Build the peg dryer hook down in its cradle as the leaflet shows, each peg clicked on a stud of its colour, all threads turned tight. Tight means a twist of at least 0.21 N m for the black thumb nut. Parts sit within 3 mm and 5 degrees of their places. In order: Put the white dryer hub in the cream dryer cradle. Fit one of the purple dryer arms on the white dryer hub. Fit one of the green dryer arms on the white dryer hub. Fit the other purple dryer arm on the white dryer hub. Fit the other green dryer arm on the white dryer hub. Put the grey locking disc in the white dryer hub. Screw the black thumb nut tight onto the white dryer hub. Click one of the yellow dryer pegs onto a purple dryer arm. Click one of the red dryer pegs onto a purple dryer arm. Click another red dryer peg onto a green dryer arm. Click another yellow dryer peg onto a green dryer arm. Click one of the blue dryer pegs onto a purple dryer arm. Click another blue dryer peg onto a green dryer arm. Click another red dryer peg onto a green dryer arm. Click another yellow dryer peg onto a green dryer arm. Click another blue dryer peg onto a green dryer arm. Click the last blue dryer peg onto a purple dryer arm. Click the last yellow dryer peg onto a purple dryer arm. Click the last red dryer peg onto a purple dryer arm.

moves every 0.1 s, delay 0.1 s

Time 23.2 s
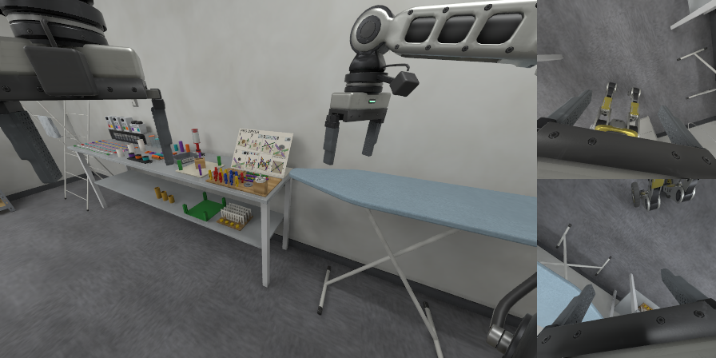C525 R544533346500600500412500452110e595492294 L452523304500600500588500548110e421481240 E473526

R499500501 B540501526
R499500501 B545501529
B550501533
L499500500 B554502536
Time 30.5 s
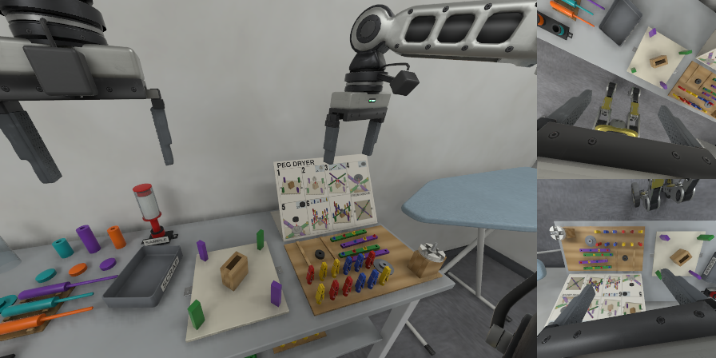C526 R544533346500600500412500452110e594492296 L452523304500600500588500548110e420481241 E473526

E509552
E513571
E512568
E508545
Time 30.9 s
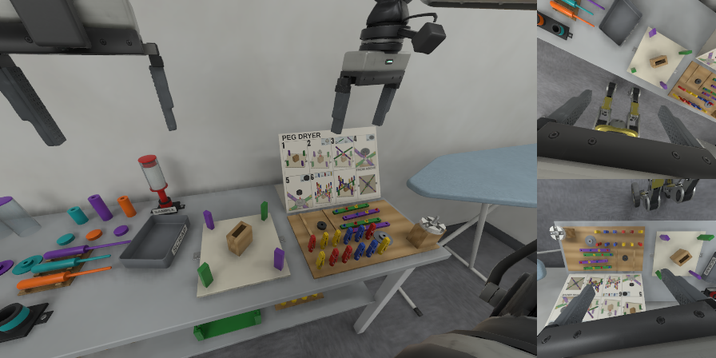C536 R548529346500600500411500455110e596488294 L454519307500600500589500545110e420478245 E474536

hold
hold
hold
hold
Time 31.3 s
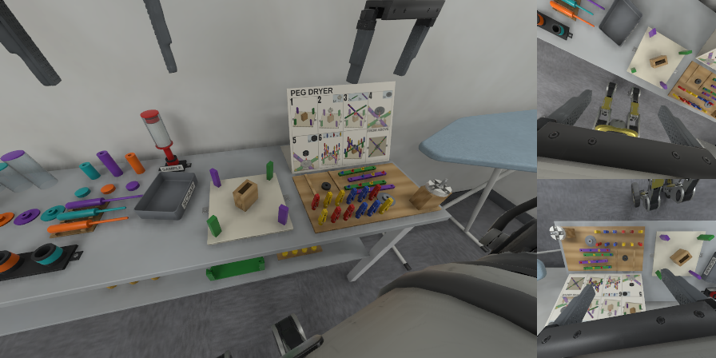C544 R551526346500600500409500458110e598485293 L456516310500600500591500542110e421475249 E476545

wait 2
B501500499
B507500491
B514500481
B516500479
B509500488
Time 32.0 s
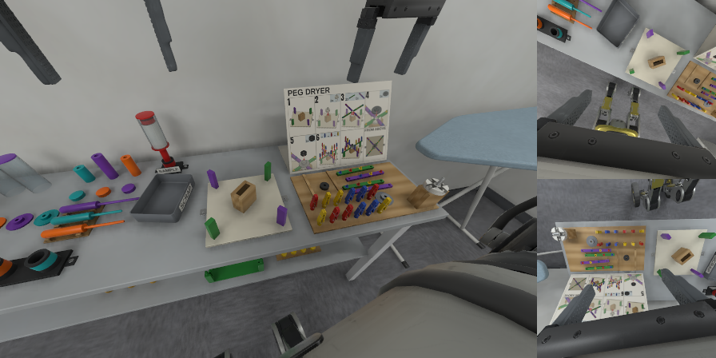C545 R551526346500600500409500458110e598485293 L456516310500600500591500542110e421475249 E476545

hold
hold
hold
hold
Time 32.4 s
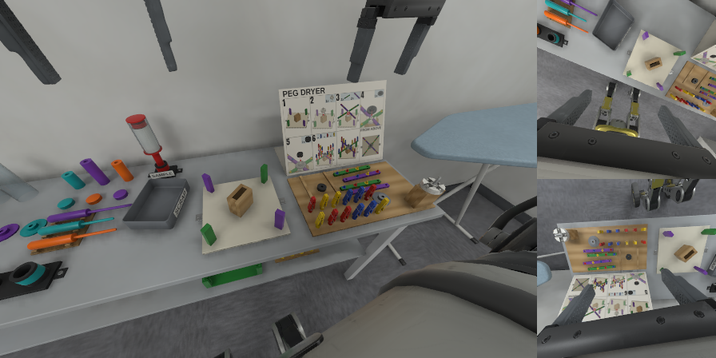C545 R551526346500600500409500458110e598485293 L456516310500600500591500542110e421474249 E476545

hold
hold
hold
hold
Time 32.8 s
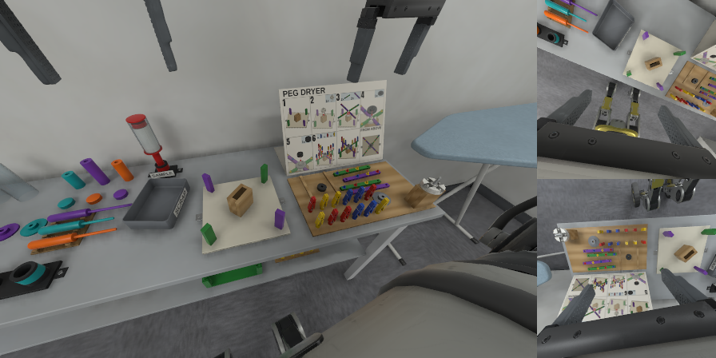C545 R551526346500600500409500458110e598485293 L456516310500600500591500542110e421474249 E476545

R515510499500498500465 L485500496
R530520498500496500500 L469500492
R538525498500495500500 L459500490
R542527498500494500500 L453500489e474505480
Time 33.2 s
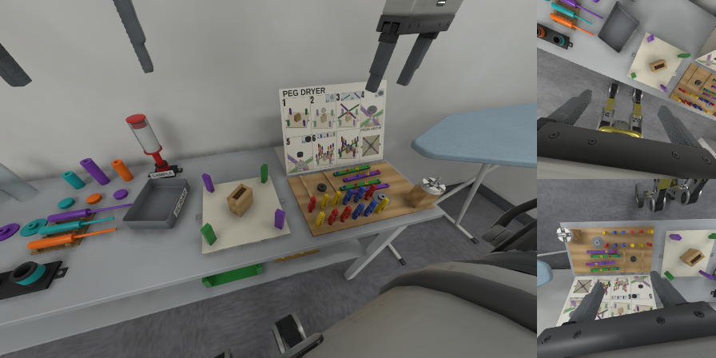C545 R560532346500600500411500454075e603490292 L447516308500600500591500542110e416475246 E476545

R544529498500494500500e526536487 L450500488e475506478
R545529498500494499500e521526482 L451500487e476508480
R543528498500494499500e516516479 L452500487e478510481
R542528498500494499500e512511478 L453500489e481510483
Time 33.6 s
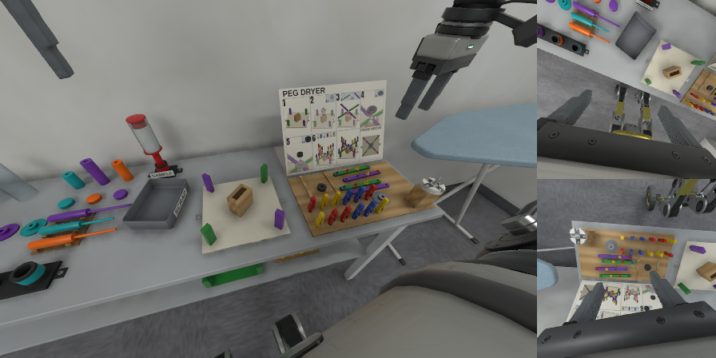C545 R579544345499600500416500446075e615505286 L426516302500600500591500542110e404479237 E476545

R544529497500494499500e510505477 L458500490e485509486
R545529497500494499500e506499478 L465499491e488507488
R546529497500494500500 L479499494
R545529497500494500500 L493500499
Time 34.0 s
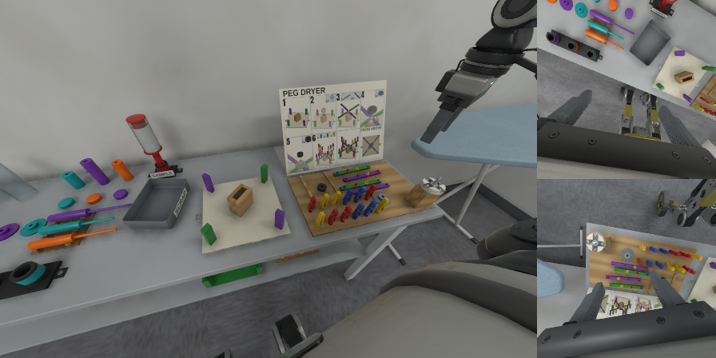C545 R596556345500600500421500439075e620508277 L410516297500600500591500542110e397483230 E476545

R544530498500494499500
R541531498500495499500
R533533498500496499500 L500500500
R524535499500496499500
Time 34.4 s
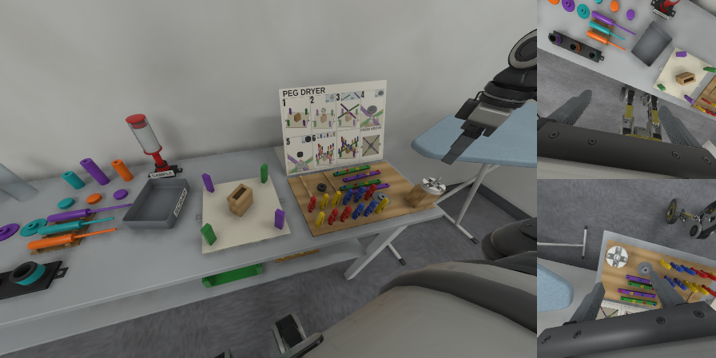C545 R617571344500600500427500432075e621509272 L408516297500600500591500542110e397483229 E476545

R514534500
R507530500
R502519499500500500500
hold
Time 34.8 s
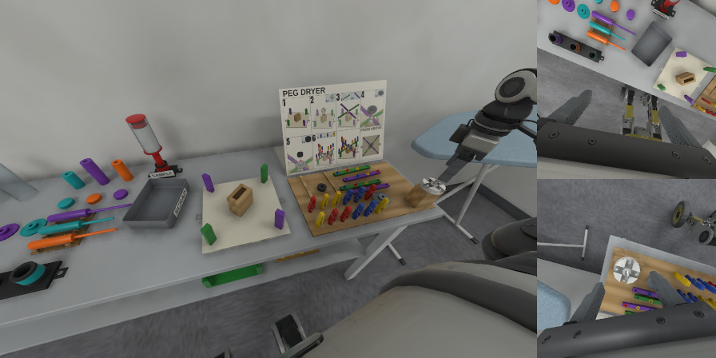C545 R622585344500600500429500430075e621511274 L408516297500600500591500542110e397483229 E476545

R500500500
hold
R500501500
R499508501
R498516502
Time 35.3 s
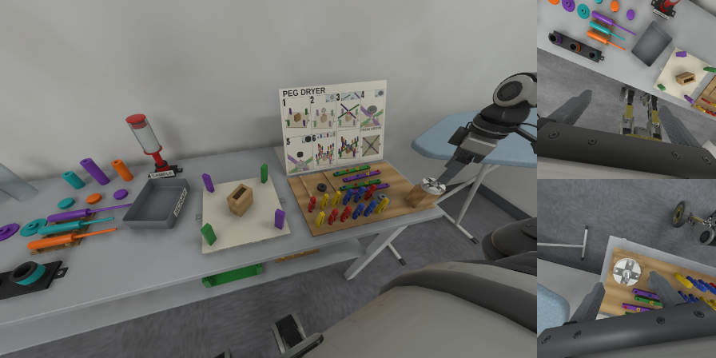C545 R623586344500600500429500430075e621512274 L408516297500600500591500542110e397483229 E476545

R499521502
R500522500
R500518500
R500513500
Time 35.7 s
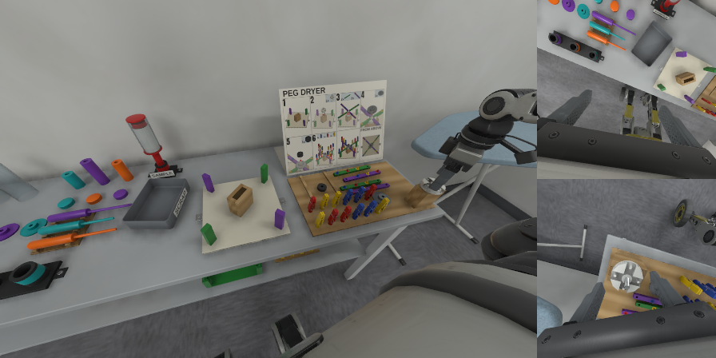C545 R622594344500600500429500430075e621514277 L408516297500600500591500542110e397483229 E476545

R500506500
hold
hold
R500500500500500500460
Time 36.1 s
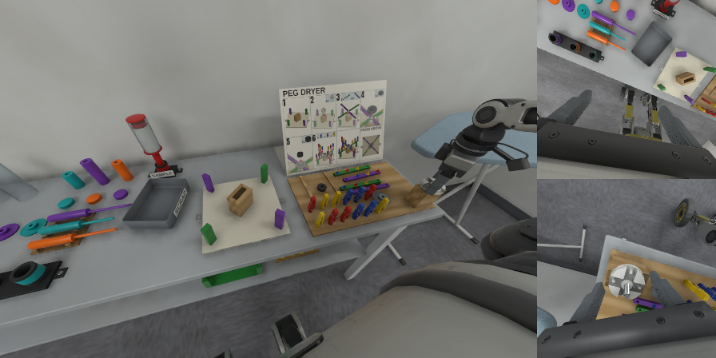C545 R622598344500600500429500430075e621515278 L408516297500600500591500542110e397483229 E476545

R500500500500500500460
R500500500500500500460
R500500500500500500490
R500494500500500500490
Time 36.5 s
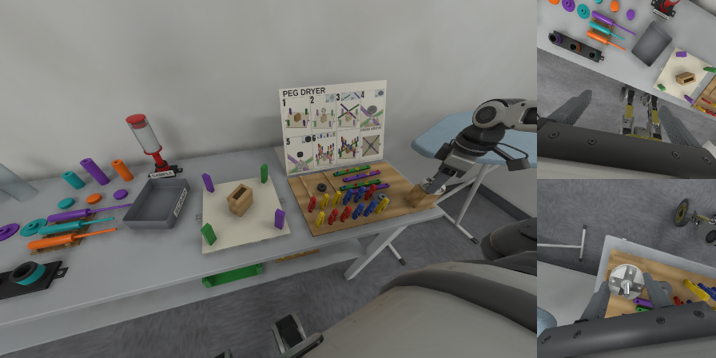C545 R622598344500600500429500430054e621515278 L408516297500600500591500542110e397483229 E476545

R500481500500500500490
R500468500
R500460500
R498457500
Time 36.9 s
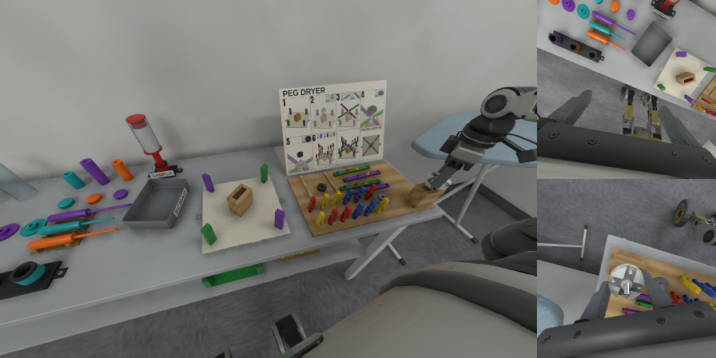C545 R622590344500600500429500430054e621513275 L408516297500600500591500542110e397483229 E476545

R496457500500499500500
R487462500500498500500
R470474499500495500500
R456487498500493500500
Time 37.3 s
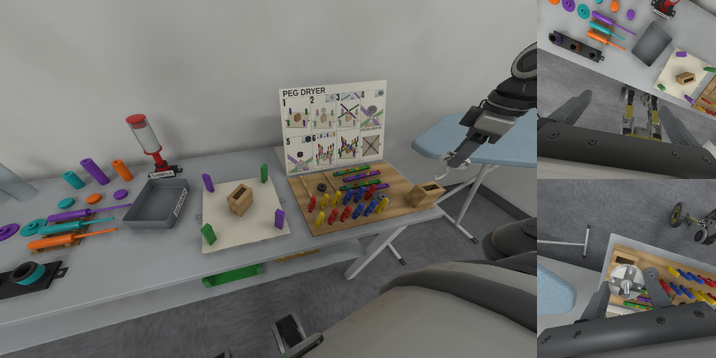C545 R621573344500600500429500429054e621509272 L408516297500600500591500542110e397483229 E476545

R449496498499492500500
R447501498499492501500
R446503498500492501500
R447502498500491501500
